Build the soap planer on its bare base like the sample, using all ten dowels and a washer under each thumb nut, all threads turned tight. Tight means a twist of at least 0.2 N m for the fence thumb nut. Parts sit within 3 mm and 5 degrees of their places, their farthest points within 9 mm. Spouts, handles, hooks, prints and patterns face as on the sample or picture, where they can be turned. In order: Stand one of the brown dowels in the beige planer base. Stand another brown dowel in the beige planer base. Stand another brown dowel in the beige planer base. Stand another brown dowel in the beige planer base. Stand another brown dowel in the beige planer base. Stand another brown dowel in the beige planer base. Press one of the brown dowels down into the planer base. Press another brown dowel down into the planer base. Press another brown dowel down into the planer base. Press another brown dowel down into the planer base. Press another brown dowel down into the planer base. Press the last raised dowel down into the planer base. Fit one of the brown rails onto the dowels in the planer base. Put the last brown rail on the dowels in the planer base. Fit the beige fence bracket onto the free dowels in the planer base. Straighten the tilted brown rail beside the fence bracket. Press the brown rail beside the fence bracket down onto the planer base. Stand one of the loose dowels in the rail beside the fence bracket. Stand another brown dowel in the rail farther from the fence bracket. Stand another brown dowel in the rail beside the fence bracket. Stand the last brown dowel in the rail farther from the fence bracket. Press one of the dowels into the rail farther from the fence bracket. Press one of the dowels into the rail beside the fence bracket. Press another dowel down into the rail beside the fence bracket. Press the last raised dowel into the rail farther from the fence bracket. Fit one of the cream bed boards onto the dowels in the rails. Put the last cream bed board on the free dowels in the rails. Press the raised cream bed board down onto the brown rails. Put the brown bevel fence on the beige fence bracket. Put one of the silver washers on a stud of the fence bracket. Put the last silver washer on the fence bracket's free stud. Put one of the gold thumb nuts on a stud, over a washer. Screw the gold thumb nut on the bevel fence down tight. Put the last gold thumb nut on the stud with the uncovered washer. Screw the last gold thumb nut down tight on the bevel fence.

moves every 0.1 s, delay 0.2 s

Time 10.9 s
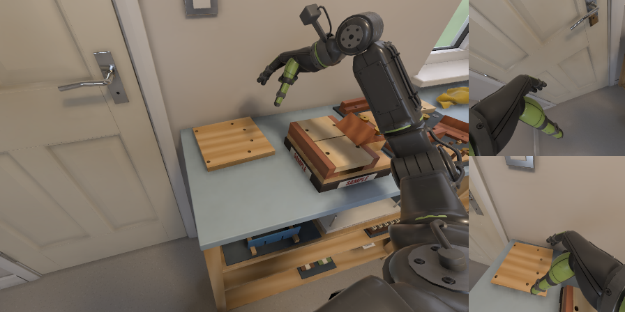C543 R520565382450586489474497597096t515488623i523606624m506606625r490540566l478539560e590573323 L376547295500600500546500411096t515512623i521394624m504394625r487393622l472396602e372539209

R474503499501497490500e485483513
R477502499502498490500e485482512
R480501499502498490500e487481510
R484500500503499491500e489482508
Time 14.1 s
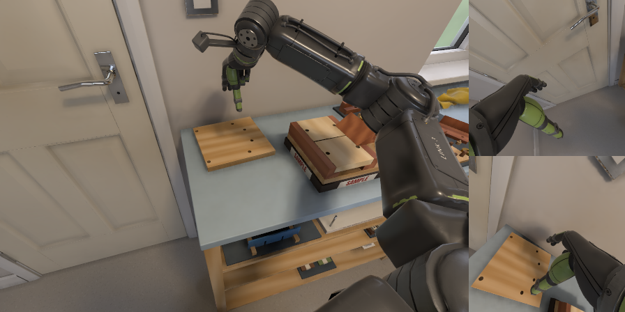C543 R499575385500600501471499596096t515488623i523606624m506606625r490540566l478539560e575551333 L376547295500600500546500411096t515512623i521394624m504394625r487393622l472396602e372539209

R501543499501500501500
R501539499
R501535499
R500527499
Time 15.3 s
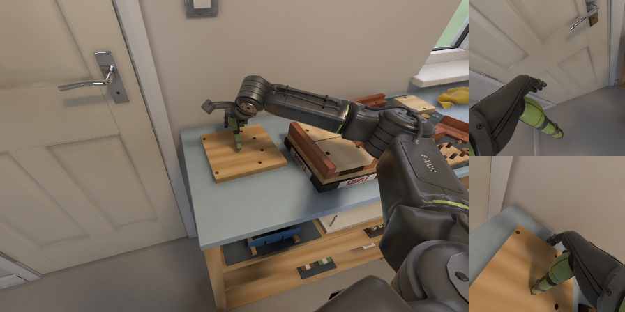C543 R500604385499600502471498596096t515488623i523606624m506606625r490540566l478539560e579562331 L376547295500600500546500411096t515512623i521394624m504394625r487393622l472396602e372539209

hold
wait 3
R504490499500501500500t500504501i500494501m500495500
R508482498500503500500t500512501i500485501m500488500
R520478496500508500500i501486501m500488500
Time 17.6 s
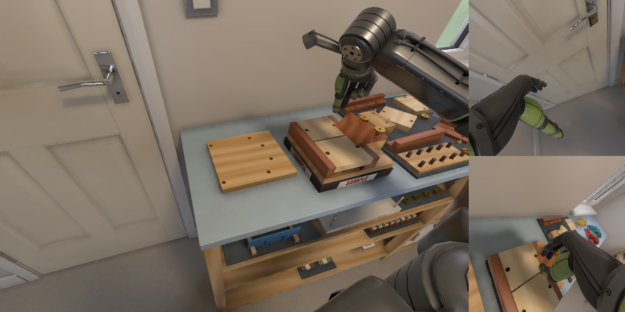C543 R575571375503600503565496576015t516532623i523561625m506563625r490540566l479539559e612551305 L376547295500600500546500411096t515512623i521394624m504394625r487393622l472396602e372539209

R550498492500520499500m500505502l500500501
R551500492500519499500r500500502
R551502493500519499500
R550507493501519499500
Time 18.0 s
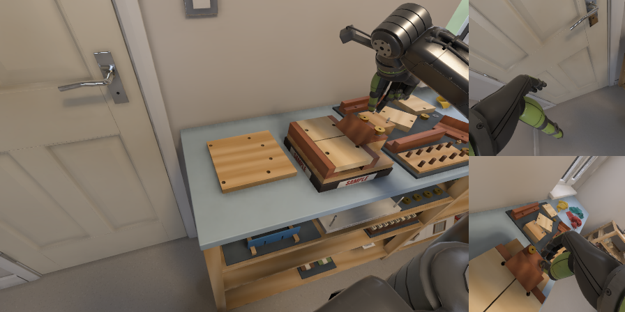C543 R597571373504600502584495554015t515533624i523563625m506563625r490540566l479539559e616551298 L376547295500600500546500411096t515512623i521394624m504394625r487393622l472396602e372539209

R548514493501519499500
R543526493500517499500
R537536494500514500500
R528540496500511500500
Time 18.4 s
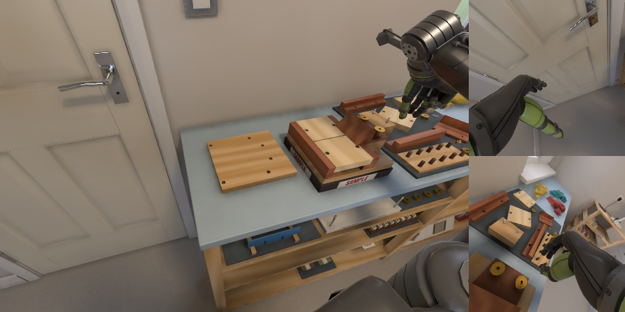C543 R621578369506600501597494525019t515530624i523564625m506564625r490540566l478539559e619551293 L376547295500600501546500411096t515512623i521394624m504394625r487393622l472396602e372539209

R520538497500508499500e503503495
R512532498500505499500e502503497
R507524499500503500500e502502498
R503515499
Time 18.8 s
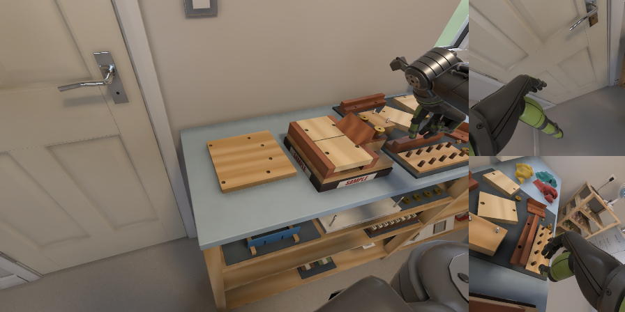C543 R630593368506600500599494513019t515530624i523564625m506564625r490540566l478539559e620551290 L376547295500600500546500411096t515512623i521394624m504394625r487393622l472396602e372539210

R500509499
hold
hold
hold
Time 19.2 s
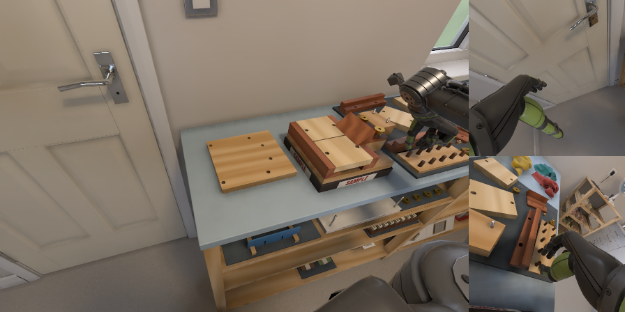C543 R632600368506600500599494511019t515530624i523564625m506564625r490540566l478539559e621551289 L376547295500600500546500411096t515512623i521394624m504394625r487393622l472396602e372539209

hold
R499499500
R498499500
R498498500
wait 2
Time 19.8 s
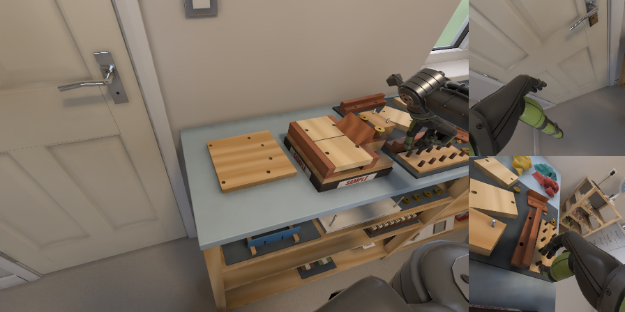C543 R631599368506600500599494511019t515530624i523564625m506564625r490540566l478539559e621551290 L376547295500600500546500411096t515512623i521394624m504394625r487393622l472396602e372539209

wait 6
R499501498500500499500
R498503497
R498506498
R499507499
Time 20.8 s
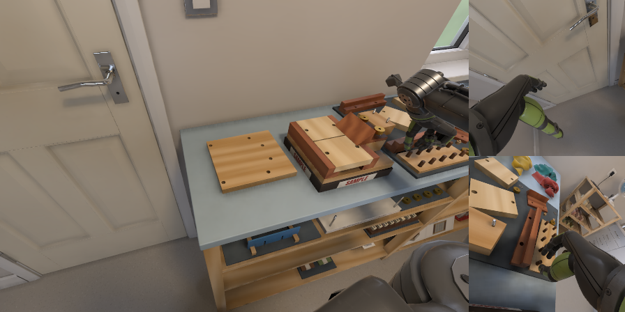C543 R631600368507600500599493511019t515530624i523564625m506564625r490540566l478539559e621551289 L376547295500600500546500411096t515512623i521394624m504394625r487393622l472396602e372539209

R500508499
R500507499
R500505500
R499502500
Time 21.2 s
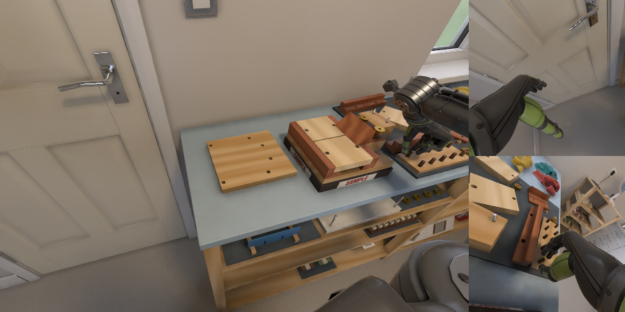C543 R631604367507600500599493511019t515530624i523564625m506564625r490540566l478539559e621551289 L376547295500600500546500411096t515512623i521394624m504394625r487393622l472396602e372539209

hold
R499499499
hold
hold
Rt500505500i500497500m500496500
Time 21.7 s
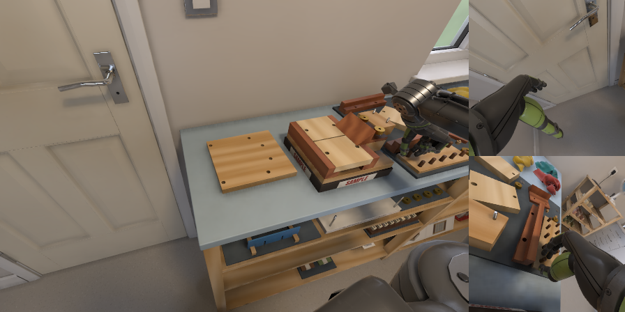C543 R631605368507600500599493511019t515530624i523564625m506564625r490540566l478539559e621551290 L376547295500600500546500411096t515512623i521394624m504394625r487393622l472396602e372539209

hold
Rm500496500
Rt500504500i500497500m500496500
hold
Ri500497500
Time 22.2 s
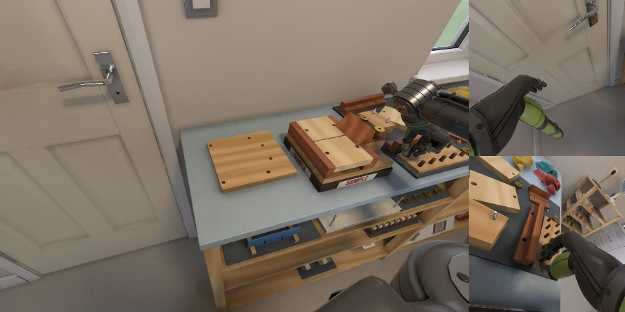C543 R631605367507600500599493511011t515535624i523561625m506559625r490540566l478539559e621551290 L376547295500600500546500411096t515512623i521394624m504394625r487393622l472396602e372539209

Rt501500500i500501500
Rt500504499i500499500m500498499r500500498l501500499
Rt500501500i500498500m500499500r500501500l501500500
Rt500502499i500499500
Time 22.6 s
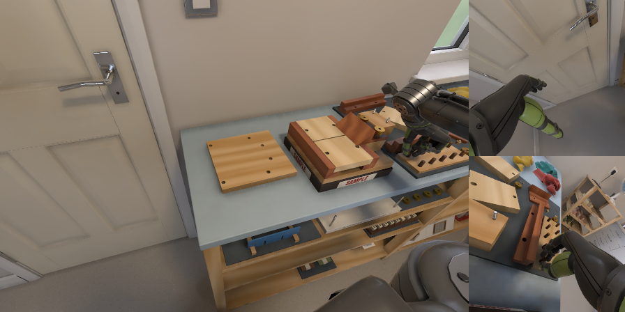C543 R631605367507600500599493511006t515537624i523559625m506557625r490540566l478539559e621551290 L376547295500600500546500411096t515512623i521394624m504394625r487393622l472396602e372539209

Rt500502499r500500498l500500498
Rt500504499m500499500r500500497
Ri500499500
Rm500498499r500500497l500501498
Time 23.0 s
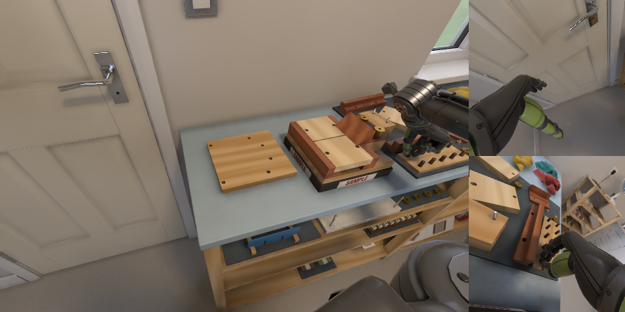C543 R631605367507600500599493511004t515539624i524559625m506556625r490540565l479539558e621551290 L376547295500600500546500411096t515512623i521394624m504394625r487393622l472396602e372539209

Rt500502499i500498499r500501498
R499497500i499497499r500501498
R499493500
R499486500t501502500l500500499
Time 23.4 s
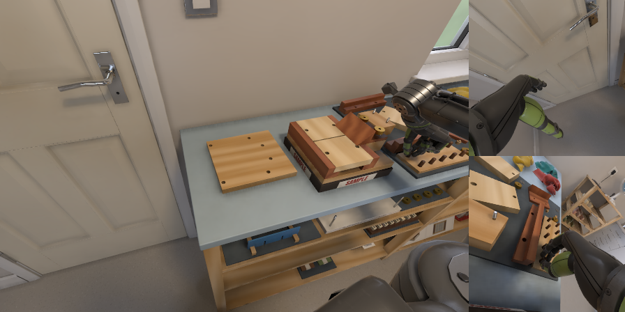C543 R631605368507600500599493511003t515539623i524558625m506555625r490541561l479540556e621551290 L376547295500600500546500411096t515512623i521394624m504394625r487393622l472396602e372539209

R498479499500499500500i500499500
R491471500500496500500
R482465502500492500500
R474461504500489500500
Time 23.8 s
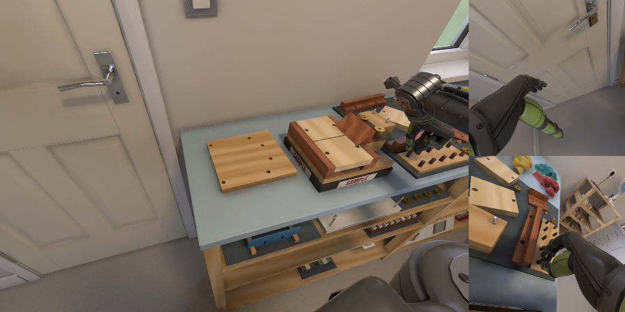C543 R630598368507600500599493513003t515539624i523558625m506555625r490541561l478540555e621551289 L376547295500600500546500411096t515512623i521394624m504394625r487393622l472396602e372539209

R469459506500487500500
R464460506500485500500t500503499i500497499
R461462506500484500500
R458468507500483500500
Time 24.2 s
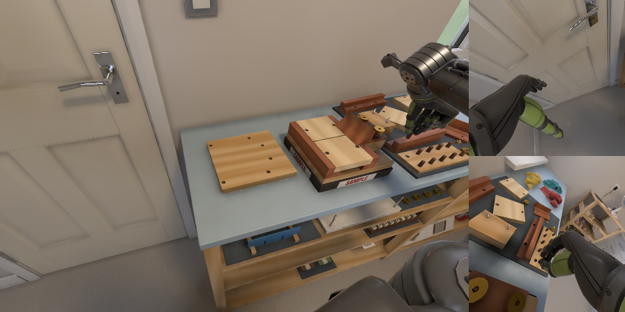C543 R617580370506600502594494532003t515539624i524558625m506555625r490541561l478540555e619551292 L376547295500600500546500411096t515512623i521394624m504394625r487393622l472396602e372539210

R457476508500482500500
R456483508500481500500
R456489507500481500500
R456493507500481500500
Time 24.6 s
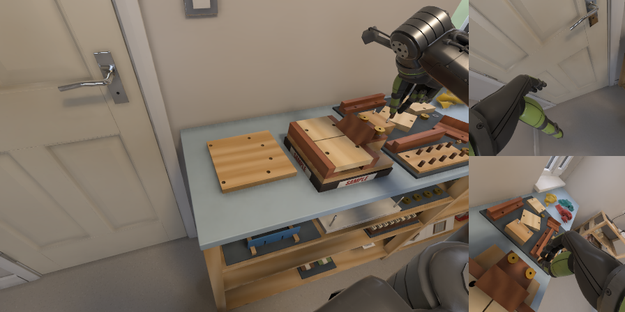C543 R601570373506600503584493553002t515539624i524558625m506555625r490541561l478540555e616551299 L376547295500600500546500411096t515512623i521394624m504394625r487393622l472396602e372539209

R457496507500481500500
R457499507500481501500
R456502507500481501500e490498513
R456505508500482500500e489498512
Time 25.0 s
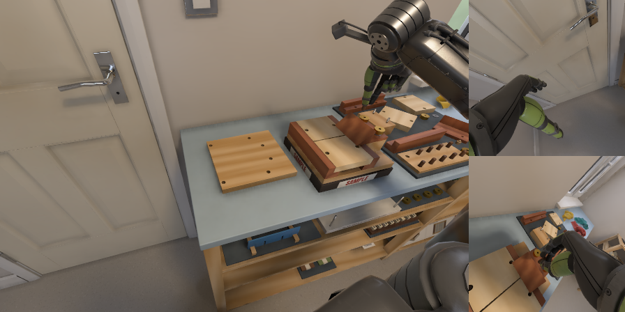C543 R582567376505600504566493575002t515539624i524558625m506555625r490541561l478540555e612551305 L376547295500600500546500411096t515512623i521394624m504394625r487393622l472396602e372539209

R456507508500482500500
R457510507500481500500
R457512507500481501500
R457513507500481501500m500500501
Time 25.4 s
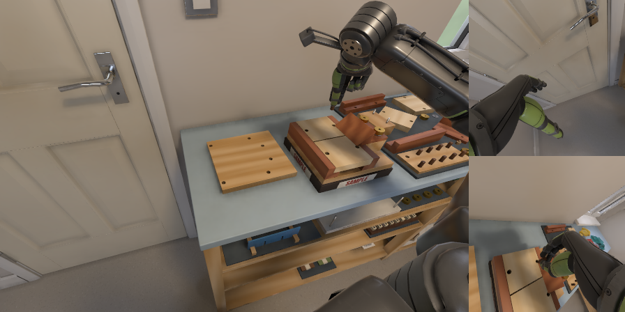C543 R561571380504600505539494592002t515539624i524558625m506555625r490541561l478540555e607551311 L376548295500600500546500411096t515512623i521394624m504394625r487393622l472396602e372539209

R457514507500481500500
R457517507500482500500
R457520508501482501500
R457524508501481501500e487504512
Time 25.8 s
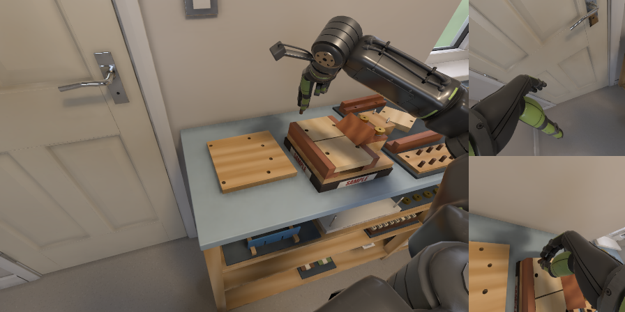C543 R544577383502600505515495599002t515540624i524558625m506555626r490541561l478540555e601553318 L376547295500600500546500411096t515512623i521394624m504394625r487393622l472396602e372539209

R457527507500481500500t501502499m500499499
R460527506500483500500l501500501
R463527506501484501500t501502500
R471523505501487501500i499497499
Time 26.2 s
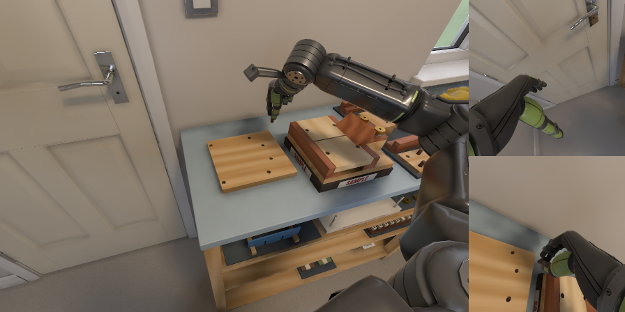C543 R525588387500600505487495599002t515539624i524558625m506555625r490541561l478540555e593556323 L376547295500600500546500411096t515512623i521394624m504394625r487393622l472396602e372539209

R480520503500491501500t501503499
R490516501500495500500
R497511500t501502499i499498499
R500505499t501503499
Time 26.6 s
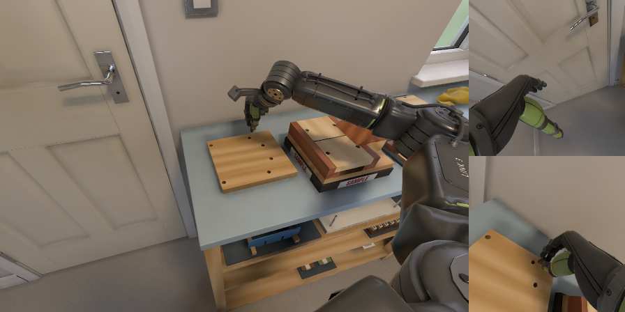C543 R514598389499600505471495595002t515539624i524558625m506555625r490541561l479540555e589559326 L376547295500600500546500411096t515512623i521394624m504394625r487393622l472396602e372539209

hold
hold
hold
Rl500500499
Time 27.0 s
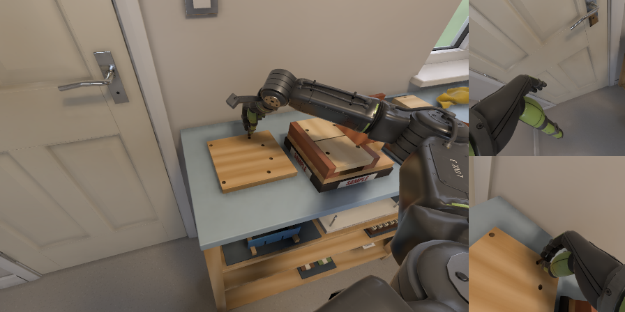C543 R513601389499600505470494595002t515539624i523558625m506555625r490541561l479540555e589560326 L376547295500600500546500411096t515512623i521394624m504394625r487393622l472396602e372539209

hold
R501499499
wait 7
R501500499501500502500
R502502499
R502504499501500501500
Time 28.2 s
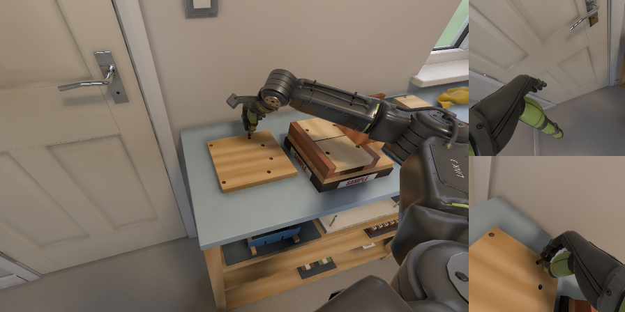C543 R513601389499600506470494595002t515539624i523558625m506555625r490541561l479540555e590560326 L376547295500600500546500411096t515512623i521394624m504394625r487393622l472396602e372539209

R501506499
R500505499
R500503500
hold
